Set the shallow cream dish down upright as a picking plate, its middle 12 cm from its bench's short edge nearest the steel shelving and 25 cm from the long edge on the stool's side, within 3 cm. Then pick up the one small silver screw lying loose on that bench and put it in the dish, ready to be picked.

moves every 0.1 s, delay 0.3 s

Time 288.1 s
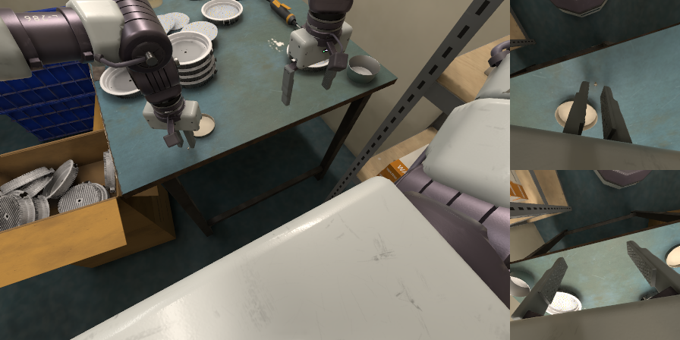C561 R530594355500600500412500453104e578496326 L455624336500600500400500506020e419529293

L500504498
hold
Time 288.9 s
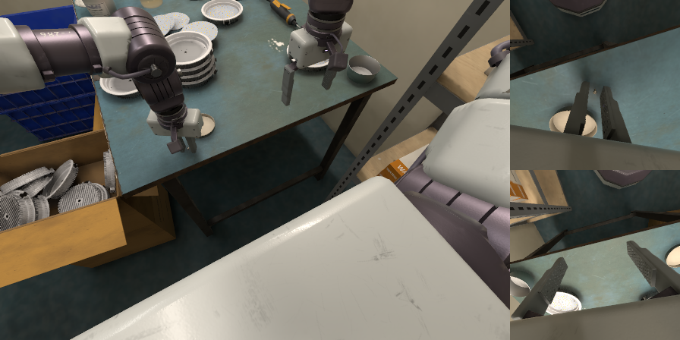C561 R530594355500600500412500453104e578496326 L455629336500600500400500506013e419532294

hold
hold
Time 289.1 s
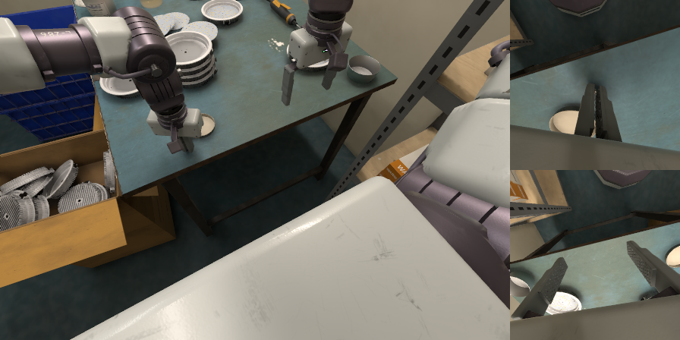C561 R530594355500600500412500453104e578496326 L455629336500600500400500506005e419532294

hold
L500497499
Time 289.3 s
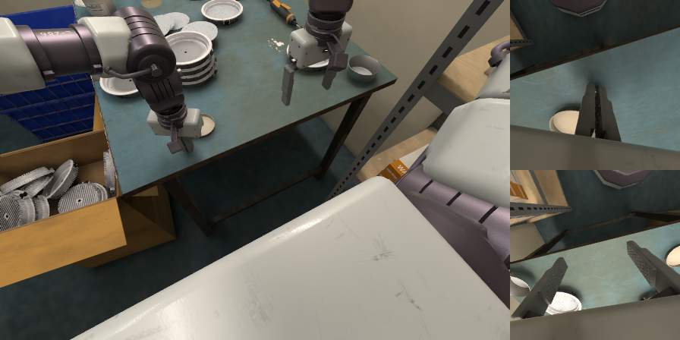C561 R530594355500600500412500453104e578496326 L455629336500600500400500506004e419532294

L500493500
L500488501
L501485502
L501485501
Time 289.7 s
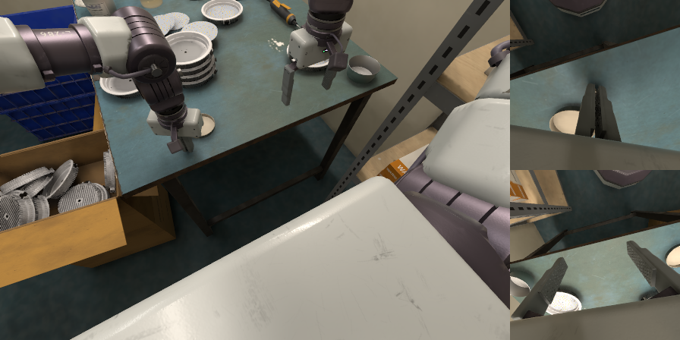C561 R530594355500600500412500453104e578496326 L455628336500600500400500506004e419531293

L500488501
L500493500
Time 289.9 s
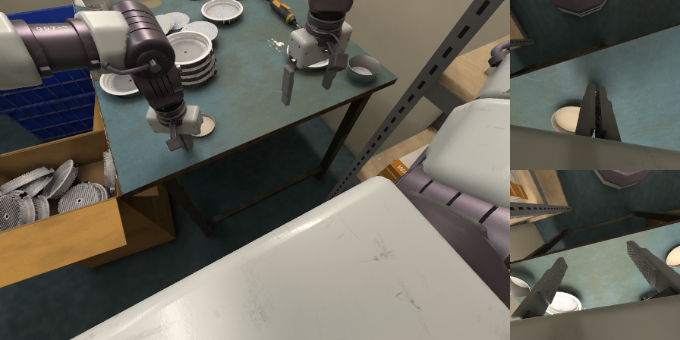C561 R530594355500600500412500453104e578496326 L455625336500600500400500506004e420529293

L500497499
hold
